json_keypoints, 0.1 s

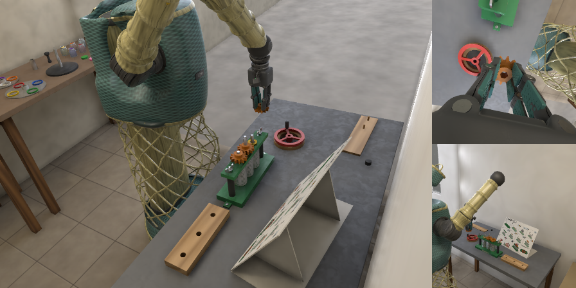R 465 22 190, 1 1 -100, -100 4 -1, 23. Base. Camera 982 -1028 862, -47 65 -59, 85 52 -10
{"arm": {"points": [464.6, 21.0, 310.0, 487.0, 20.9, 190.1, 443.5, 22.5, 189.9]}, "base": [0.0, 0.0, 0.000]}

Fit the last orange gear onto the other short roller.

{"arm": {"points": [478.3, -28.6, 330.8, 488.8, -29.1, 210.9, 468.8, -28.6, 210.8]}}
